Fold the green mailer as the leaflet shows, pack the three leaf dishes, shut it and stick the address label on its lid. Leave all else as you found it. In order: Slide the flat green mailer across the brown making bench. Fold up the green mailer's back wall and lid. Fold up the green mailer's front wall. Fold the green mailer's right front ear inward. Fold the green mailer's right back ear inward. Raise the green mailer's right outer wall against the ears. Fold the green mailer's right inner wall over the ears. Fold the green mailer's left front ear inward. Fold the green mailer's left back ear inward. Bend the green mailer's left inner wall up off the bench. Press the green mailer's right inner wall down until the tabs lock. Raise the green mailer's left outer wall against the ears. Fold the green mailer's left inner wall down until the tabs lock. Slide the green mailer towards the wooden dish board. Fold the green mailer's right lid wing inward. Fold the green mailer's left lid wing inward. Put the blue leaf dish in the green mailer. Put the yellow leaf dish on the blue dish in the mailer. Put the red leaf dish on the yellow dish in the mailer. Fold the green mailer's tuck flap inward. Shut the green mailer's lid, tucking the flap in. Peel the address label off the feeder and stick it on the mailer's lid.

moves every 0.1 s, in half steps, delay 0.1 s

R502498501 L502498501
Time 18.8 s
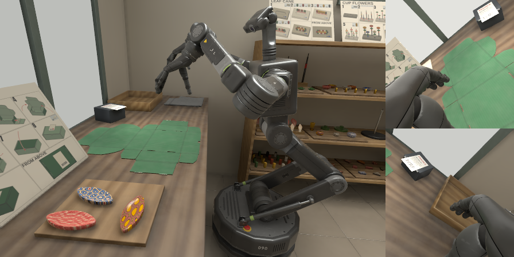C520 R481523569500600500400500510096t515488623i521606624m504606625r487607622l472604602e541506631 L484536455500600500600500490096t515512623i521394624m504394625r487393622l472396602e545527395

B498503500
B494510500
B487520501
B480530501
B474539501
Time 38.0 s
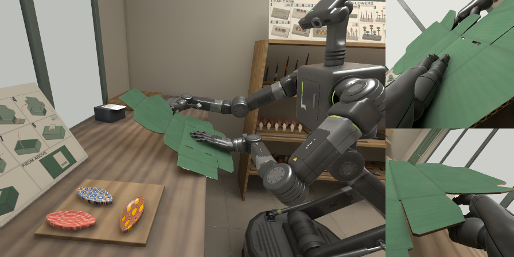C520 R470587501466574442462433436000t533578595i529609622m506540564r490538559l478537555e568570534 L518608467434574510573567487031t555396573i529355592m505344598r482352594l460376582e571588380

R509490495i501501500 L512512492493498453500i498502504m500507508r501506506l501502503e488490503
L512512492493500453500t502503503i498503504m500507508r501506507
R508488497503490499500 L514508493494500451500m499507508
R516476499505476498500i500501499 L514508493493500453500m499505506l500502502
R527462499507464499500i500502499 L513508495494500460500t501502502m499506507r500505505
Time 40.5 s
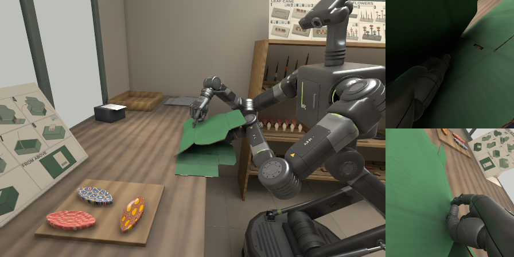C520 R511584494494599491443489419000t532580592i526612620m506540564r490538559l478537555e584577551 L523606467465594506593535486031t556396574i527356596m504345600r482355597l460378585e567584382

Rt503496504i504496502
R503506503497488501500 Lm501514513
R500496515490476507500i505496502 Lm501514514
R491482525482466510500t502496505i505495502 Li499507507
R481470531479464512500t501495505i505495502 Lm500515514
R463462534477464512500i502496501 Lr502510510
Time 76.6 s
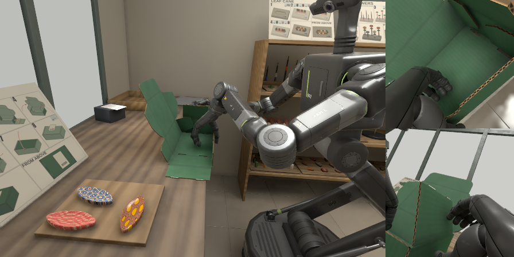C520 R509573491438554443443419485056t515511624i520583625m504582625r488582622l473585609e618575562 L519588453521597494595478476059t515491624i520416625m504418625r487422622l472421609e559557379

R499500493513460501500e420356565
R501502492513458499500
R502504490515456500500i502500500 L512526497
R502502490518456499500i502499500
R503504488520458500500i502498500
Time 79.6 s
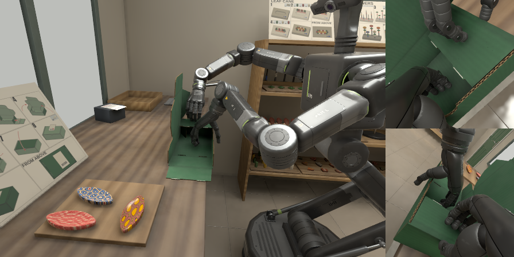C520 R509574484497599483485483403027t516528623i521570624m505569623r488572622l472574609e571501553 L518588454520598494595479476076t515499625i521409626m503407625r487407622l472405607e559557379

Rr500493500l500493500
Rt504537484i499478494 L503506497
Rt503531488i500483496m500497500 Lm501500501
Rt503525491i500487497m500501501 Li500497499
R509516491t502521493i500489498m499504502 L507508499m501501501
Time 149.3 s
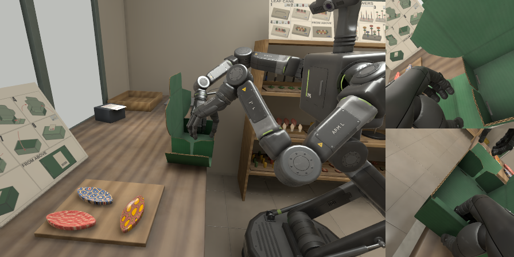C520 R514588487500600500494500400004t516539623i521558625m503557625r488557622l472555609e569507552 L512567420501600499600499504041t515481624i521425625m504425625r487424621l473423609e569566368

Rt500499499i500502499m499502499r500503500l500503500
Rt500499499i500502499m500502499r500503500l500503500
Rt500494500i500506500m500506500r500507500l500507500
Rt500489501i500510501m501507500r500508500l500509500
Rt500491501i501507501l500508500
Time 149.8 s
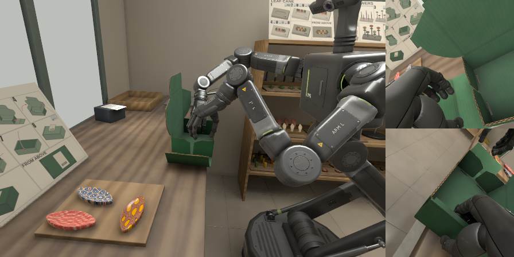C520 R514588487500600500494500400012t516535623i520563624m503561625r488561621l472560609e569507552 L512567420501600499600499504041t515481624i521425625m504425625r487424621l473423609e569566368

Rt499495501i501501500m501503500l500507500
Rt499496501i501500501m501504501r500504500l500506500 L505500498500502500500t500503500i500497500m500497500r500497500l499497500
R500496496504502500500t500494501i500503501m501506501r500506500l500508500 L526504486501514507500t500506500i500495500m500494500r500494500l499494500
R498494490506506501500t500497500i500502500m500503500r500504500l500504500 L547510473503526517500t500503500i500498500m500497500r500498500l500497500
R498492486509506500500t500493500i500507500m500507500r500507500l500507500 L563516463504534524500t500506500i500494500m500494500r500494500l500494500
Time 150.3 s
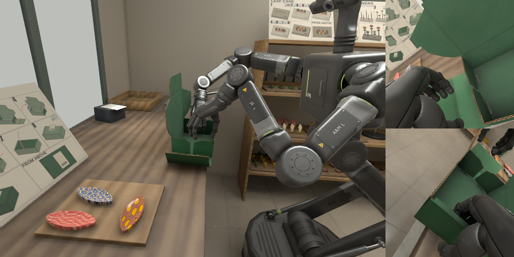C520 R514588487500600501494501400031t515524624i521570626m504570626r488570621l472572609e569506552 L513567420500600500600500501047t515484624i521422625m504422625r487421621l472419609e571566367

R498492486509506500500t500499500i500501500m500501500r500501500l500501500 L568520463504536524500t500502500i500498500m500498500r500498500l500498500
R497494488509506500500t500494500i500506500m500506500r500505500l500505500 L567528464504534526500t500507500i500493500m500493500r500493500l500494500
R494494489509506500500t500498500i500501500m500501500r500501500l500501500 L564542465505530528500t500502500i500498500m500498500r500498500l500499500
R494494489509506500500t500493500i500507500m500507500r500507500l500507500 L563562467509524533500t500507500i500494500m500493500r500494500l500495499e662476389
R495494487509506500500t500498500i500501500m500501500r500502500l500501500 L561578468512518536500t500502500i500498500m500498500r500498500l500499500e666440386
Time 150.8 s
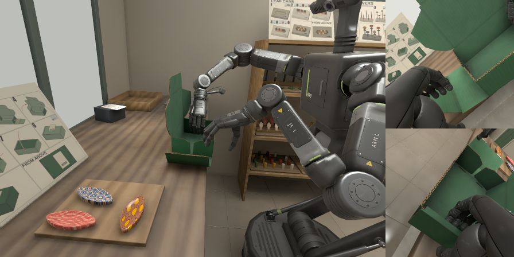C520 R513587484501600508489508401043t515518624i521576626m504576625r487577621l472579609e567502547 L527573411479598506594521475061t515491624i521415625m504415625r487415621l472412609e596571345

R497494488507506499500t500494500i500506500m500506500r500506500l500505500 L556588473514514537500t500507500i500493500m500493500r500494500l500495499e653434414
R496494489507506499500t501500500i500500499m500501500r500500501l500506500 L550590481513514534500t500504500i500498500m500499500r500499500l500499500e643466462
R495494491507506499500t500495500i500505500m500505500r500505500l500505500e494492484 L534600489512510532500t500506500i500495500m500495500r500495500l500495498e630524517
R496496489509506500500t500499500i500501500m500501500r500500499l500503500e494496484 L511612494511504529500t500503500i500498500m500499500r501498500l500498499e617570562
R497506492t500494500i500506500m500505500r500506499l500502500 L479604502510502526500t500505500i500494500m500494500r501493500l500494498
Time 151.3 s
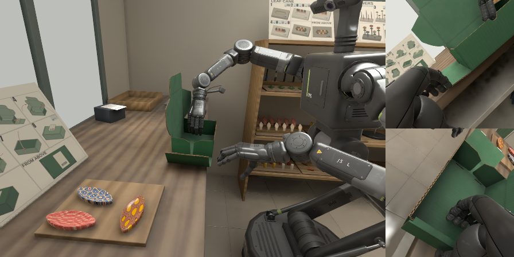C520 R512586482502599515484515402053t515513624i521581625m504581626r487582622l472587610e565499542 L537593406454587519580549467073t515498624i521409625m504410625r487409621l472408608e631563329

R500518496t500498500i500501500m500501500r500501500l500503499 L450574508509504524500t500509500i500490500m500489500r500489500l500492496
R501530498t500493500i500506500m500506500r500506500 L449538510506504516500t500513498i500487498m500485499r500489500l499488494
R501534498t500488500i500510500m500510500r500509500l500507497 L471514506t500504499i500498499m500498500r500499500l500496498
R500526500t500481499i499513500m500516500r500513500l500510496 L488482501500504500500t500502500i500499500m500498501r500497500l500498499
Rt500482498i499519500m500519500r500511500 L488454497498510495500t500497501i500498500m500502501r499498500
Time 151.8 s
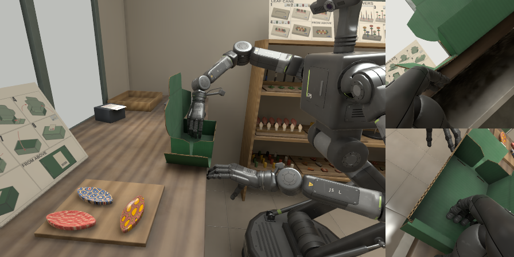C520 R511588480502599517482517403067t515502624i522583626m504586625r487590621l473589609e564501540 L530608407442577525571564469096t515510623i521398626m504396625r488399622l472396603e639578343

Rt501489497i498521498m500519499r500508500l499507497 L479436497496518489500i500496499m500501500l500502501
Ri498525495m500516498r500504500l499506497 L474430499492526483500t500497501m500500499r499498499l500501500
Rt500503501i499527492 L468436503490528482500t500496500i500505500m500502499r499496499l500501501
Rt500507502i500518493m500509500 L464438506490528484500t500492502i500505502m500497500l500503502e390380441
Rm500509501 L464446512491528487500t500481502i500510502m500501500r499491499l500506503e406398466
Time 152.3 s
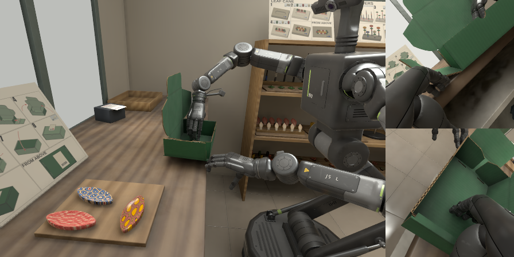C520 R511589480501599514482514403096t515485622i520603625m504601623r487602622l473599605e564503541 L528597407453583530571556456089t515506625i521399626m504405626r489414623l472398603e621559327

Rt500504501i501507497m501508502 L470456517491528487500t501467500i500516502m500507500r500498499e419414481
Ri501496502m502507503 L472462518492526490500t503455494i499524501m500512500
Rt500501501i501492503 L471468520493526490500t502473495i500515500r500503500l500502501
Ri500491503 L469472519493526492500t499527499i501487498m500498500l500502501
Ri500496501m503506502 L468474523493528492500t498523502i501498498m500506500r500515501l500508503
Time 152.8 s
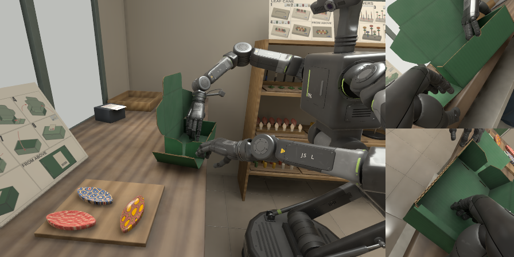C520 R510588480500599513481513403096t515492624i521605624m503603624r487602622l473599605e564502541 L520588411467589532564546438027t517461623i520424628m504413626r488405622l472404606e601539323

Rm503506502 L467478525495530496500m500510500r500515500l500513502e447482520
Rm503505502 L465480528501534498500t500505499i500503499m500505500r500506499l500504501e458514525
Ri501504498 L474486523504528502500t500510499i500492499m500494499r500493499
Rm503505502 L485490518504518502500t500510500i500488500m500491500l500496500
Rt500501500i500506498m502503501 Li500490499
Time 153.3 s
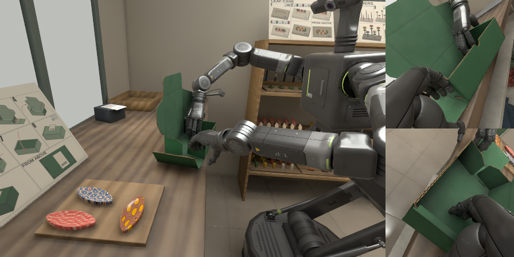C520 R510588480500599513481513403092t515493624i521597627m504602625r487602622l473600605e564502542 L513583416478591536548542423056t515489624i521418626m504417625r488416622l472412609e589537327

Rt500508502i500502500m501499501 Li500493499m500498500
Rt500514503i500498501m500496501 Ll500498499
Rt500497500i500503499m501499501 L502498501i501498500
Rt500493498 Li501500500e506514501
Rt500492498i500505498 Li501501500l500501501e509528504
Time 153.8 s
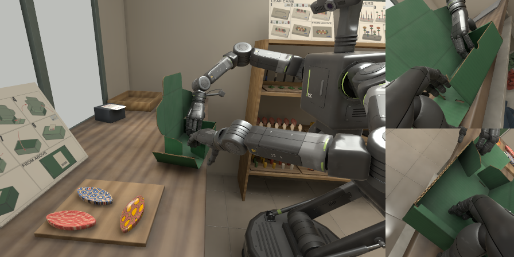C520 R510588480500599513481513403087t515499626i521598627m503603624r487602622l473600605e564502542 L513583417479590537546543422071t515495625i521408625m504411625r488411621l472410608e589537328

Rt500495499 Le512540508
Rt500498499i501506497m502498502 Li500502501l500501501e514542508
Rt500501500i501507497 Li500502501l500499500e513544510
Ri501507497m502498503 Li500503501e514546513
Ri501508496 Le512548517
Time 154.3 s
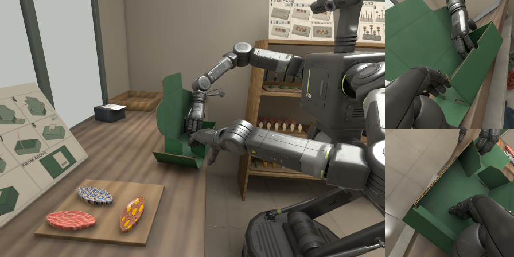C520 R510589479500599513481513403094t515491624i521598627m503602624r487602622l473600605e564502541 L513583416479590537546543422070t515495625i521409626m504411625r488411621l473410609e591546329

Ri501510495m503498503 Li501502500e513550519
Ri501510494 Le513552524
Ri500504497m503499503 Li501502499
Ri499497502
Ri499494504m503499503
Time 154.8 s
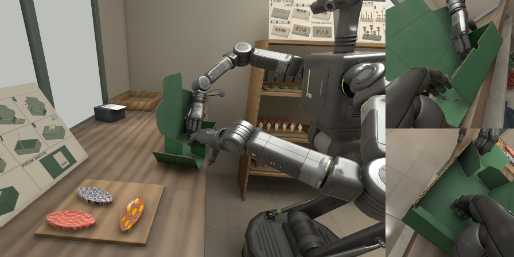C520 R510588479500599513481513403096t515492624i522608621m503601625r487602622l473600605e564502541 L513583416479590537546543422069t515495625i521412625m504411625r488411621l472409609e594557334

Ri500494503m503499503
Li500499500
hold
Ri500499500 L505486504498494499500t500501500i500497501m500498500r500498500l500498499
L512456508495482498500
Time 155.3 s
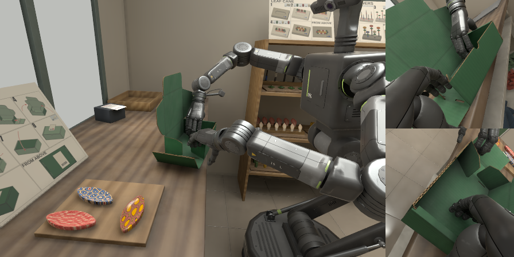C520 R510588479500599513481513403094t515492624i521602625m504601625r487602622l473600605e564502541 L513583416479590537546543422069t515495625i521412625m504411625r488411621l472409609e594557334

L521440527492472494500t500503500i500496500m500498500r500497500l500498499e490482493
L528450563490466493500e475512522
R514522508m503500502 L528488583492468494500t500503500i500497500m500498500r500498500l500499500
R512514508 L528524579494472495500i500499500
R512510508 L530550551495478496500t500502500i500499500m500497500r500498500l500498499
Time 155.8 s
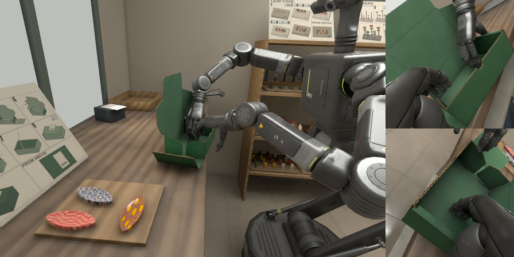C520 R510588480500599513481513403095t515492624i521601625m504602626r487602622l473600605e564502541 L518575427476593526564536432077t515499625i521407625m504408625r488407621l472406607e591557336

R513510506510498493500 L536552523r500498500
L540538505498492499500t500502500i500498500m500498500r500498500l500498499
R512512503m503497501 L538520504498492499500i500499500
L534508511498490499500i500499500m500499500r500499500l499496498
Rm502496500 L530504516498490499500i500502501r500499500
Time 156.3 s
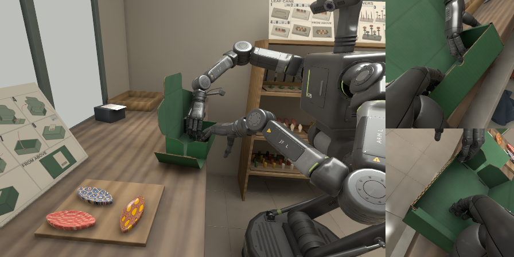C520 R510588480501599515481515403095t515492624i521601625m505603626r487602622l473600605e564501541 L526584432475594522572534439083t515502625i521402625m504405625r488405621l473407608e595567341

Rm501497500 L531504519498488499500t500501500m500498500r500498500l499496498
L531502519498488499500m500499500
R504516506 L524488515500488500500t500502500i502503501m500498500r500498500l499495498
R504524506m497498501 L506462505498488499500t500502500m500498500r500498500
R503528508 L500442485499488502500t500503500i502502502m500497500r500497500l499495498
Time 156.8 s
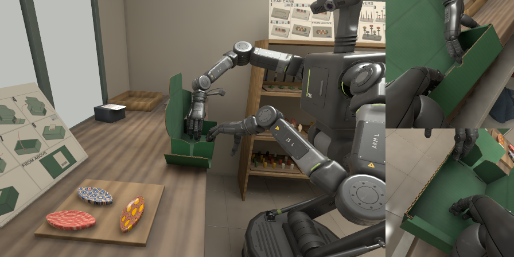C520 R511588479502599515482515403094t515492624i521601625m509600625r487602622l473600605e564501541 L532583435473594519578534447087t515503625i520400625m504403625r487403622l473404607e597572346

R503528508m496499502 L510442454499488502500i501501501
Rm497500502 L527464426501490503500t500503500i500497500m500497500r500497500l500497499
Rt500501501 L535490408503492503500
Rm496500503 L535518408504492506500t500502499i499496499m500497500r500497500l500497499
Rt500502501m496501503 L531546417506490511500e615428416
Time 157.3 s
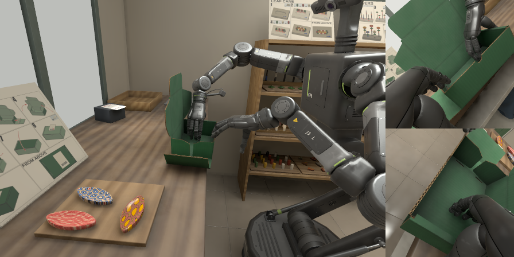C520 R511588479501599513482513403095t515490624i521601625m508600624r487602622l473600605e564502541 L536574420469593518582536455094t515508624i522399626m504399625r487398622l472400605e602566337

Rm495500503 L528566429506488516500t500503499i500497499m500497500r500497500l500497498e607426434
Rt501504501m495501503 L525578439507488519500e603450461
Rm494501503 L520574450506490516500
L514552469505494509500i500499500
Rm493502502
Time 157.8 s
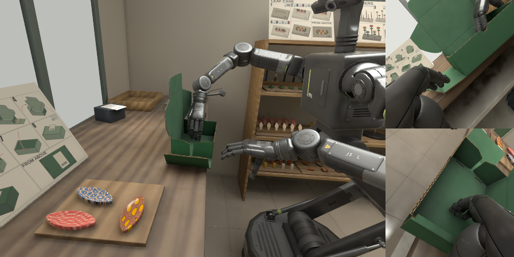C520 R511588479501599513483513402092t515493624i521601625m506600625r487602622l473600605e564502542 L542589405456587520580549464096t515511623i521396625m504396625r487395622l472397603e627553323

hold
Rm493503501
Rt501500500
Rm493504501
Rm493504502 L495500502
Rm493504502 L492502503
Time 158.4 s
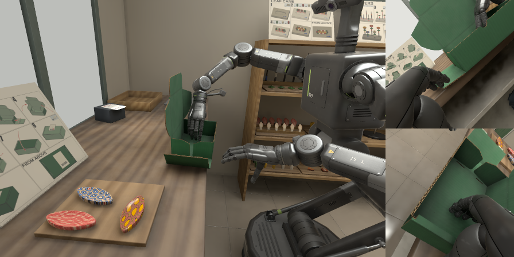C520 R512588479501599513483513402092t515493624i521601625m505599625r487602622l473600605e564503541 L543590404455587520579549465096t515511623i521396625m504396625r487395622l472397603e631554324

Rt501500500m492505502
L493502501
Rm492506501
hold
Rm493507501
L493512501500498500500t500502500i500498500m500498500r500498500l500499499
Rm493508501 L483542499502496505500m500497500l500499500
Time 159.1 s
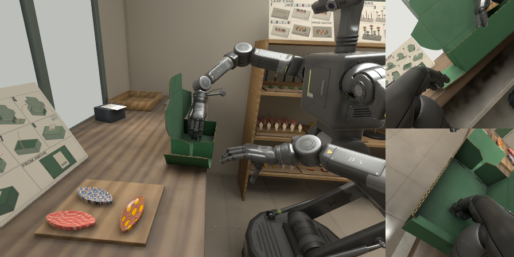C520 R512588479501599513483513402092t516493624i521601625m504599625r487602622l473600605e564503541 L542590404455587520580549465096t515511623i521396625m504396625r487395622l472397603e630554324

L472568498503496508500m500498500l500501501
L465576500504494511500t501503498i500497498m500497498r500497499l500497498
Rt499500500m493508501 L460564502504492511500i500495498m500497498r500497498
Rm492509501 L457544507504490511500t500505498i500494497m500495498r500496497l500495496
L461518509t500501500i500496498m500499500r500499499l500499499
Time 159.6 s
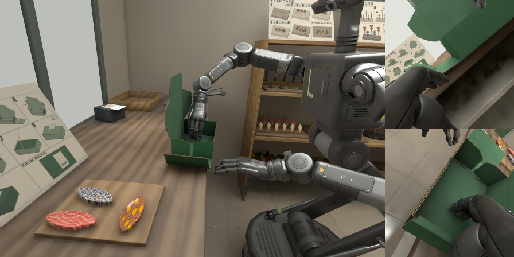C520 R512588479501599513483513402093t515493624i521601625m504600625r487602622l473600605e564503542 L536603404449583520578555469096t515515621i521395624m504392624r487391621l472394601e636568333

L470486504501500503500
Rm493510501 L477462498499512497500t500495503i500501501m500505502r500503502l500504503
L477450492497526492500t500495502r500502502l500504503
L474446490493534486500t500494502i500504501m500503501r500502500
Rm496508500 L470448493491536485500t500495502i500499500l500503502
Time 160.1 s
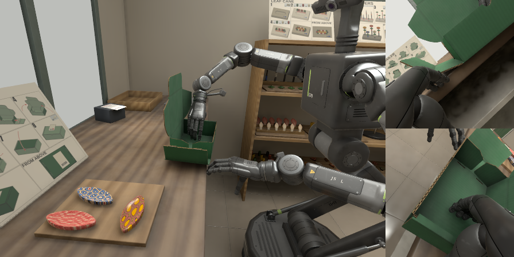C520 R511588479501599513483513402094t515493624i521601625m501602626r487602622l473600605e564503541 L530601404449583523576556466096t515513623i521395624m504396626r488401623l472395602e629566332

L467448500491536485500t500484504i500506502m500502500r499496498l500505503
L469456510492532488500t500469503i499514503m500506499r499501499l500505503e420402473
L469458515493530490500t502455499i499524504m501510499e434430490
Rm498505501 L469464519495528491500t502464495i499520502m501507499r500504500l500503502e441450500
Rm499504501 L466470522496528494500t502475492i500516499m501508499r500505500l500504502
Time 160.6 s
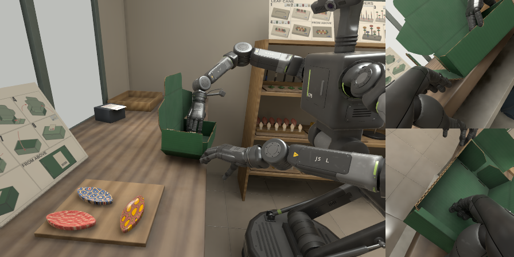C520 R511588479500599513481513403095t515493624i521601625m499604625r487602622l473600605e564502542 L524591405465589529569546443054t515480627i520411628m503411626r487402621l472401605e608541321

Rm501503501 L466476526497528497500t498523500i501499497m500507500r501513500l499509503
Rm502503501 L463480529498528499500t498527502i501496497m499507500r501514499l500513503
Rm503503502 L456482533497534497500t498529502i501489498m499496501r501506500l500505502e446516526
R508526506m504502502 L454484538497538497500t500516500i500490499m499487501r501497500l500497499e443540538
Rm505502502 L469490534499532497500t500510500i500493500m499484501r502494500
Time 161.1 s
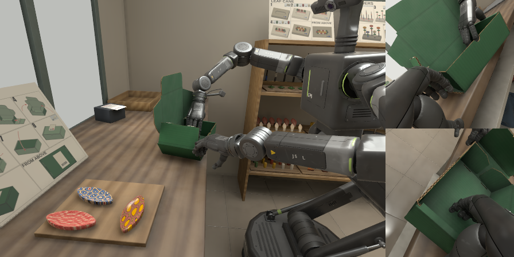C520 R510588480500599513480513403095t515493624i521601625m498604624r486602622l473600605e564502542 L516584409473590533556543429050t515486625i521418626m505424624r487420621l472414610e595535323

Rm506501502 L486496520m499485500r502493500
Rm507500502 Lm498487500r502494500l500497499
Rm508500502 L500498509499502497500m498486500r502493500
Rm509500502 Lr502493500
Rm509500502 Lm498487500
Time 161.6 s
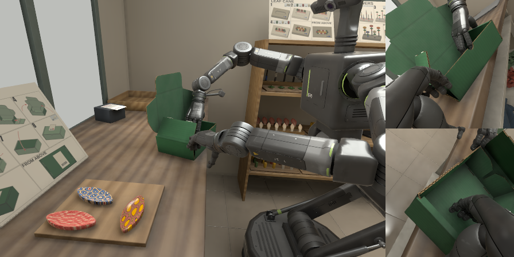C520 R509588480499599513479513403094t515493624i521601625m499603625r486601622l472600605e564502541 L512583413479591537546542422068t515496625i521411626m504414625r487413621l473410609e591539327

Rm509500502 L500500509m498487500r502494500
Rm509499502 Lm498487499
Rm510499502
Rm510499502 L503498508
R521528503m509498502 L507498508 B502500498
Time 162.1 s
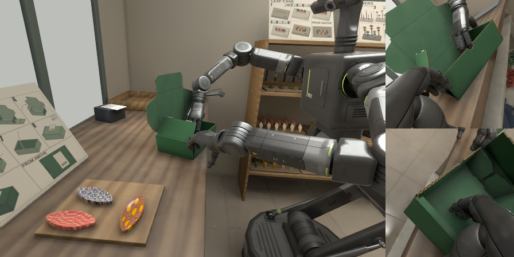C520 R509588480499599513479513403094t515493624i521601625m503603625r487602622l472600605e564502541 L512583413480591536546542422070t515496625i521411626m504411625r487409622l473410609e590539327

R526528501510492492500 L514498504499500502500 B505501496
R531528499m506499502 L522496501r503499499 B508502495
R533528495510492492500m505499502 L528496497500498500500 B510503493
R538528493510492492500 L531496494500498500500m499490500r503500499 B512503491
R541528492510490492500 L536498494500496500500 B514504490
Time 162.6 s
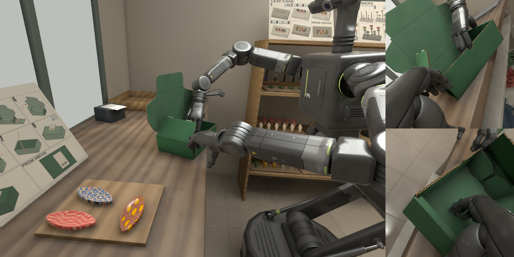C520 R509588480500599513479513403094t515492624i521601625m507601625r487602622l472600605e563501542 L512583413480591536546542422071t515496625i521411626m504409625r487408621l473410609e589538326

R544528491510490492500m504499501 L538498493m499491500 B515504490
R544528491510490492500m503499501 L541498492498496499500 B515504489
R544526489510490492500 L542498490m498491500r502500500 B515504489
R542526490m502500502 L539498491499496502500r502500501 B514504489
R541526492510492493500 L536498492 B513503490
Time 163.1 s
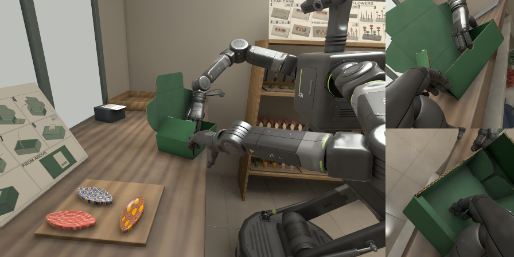C520 R509588480500599514480513403094t515492624i521601625m507601625r487602622l472600605e559498544 L512583413480591536546541422071t515496625i521411626m504410625r488409621l473410609e583533322

R538526493510492493500t500501500m501501502 L534498493500498500500m498492500 B512503491
R535526496510492493500 L530498496498498499500 B511503493
R529526498m501501502 L522498499r501501500 B508502494
R524526500510494492500m501501503 L515498500 B506501496
L510498502500500500500m498493500
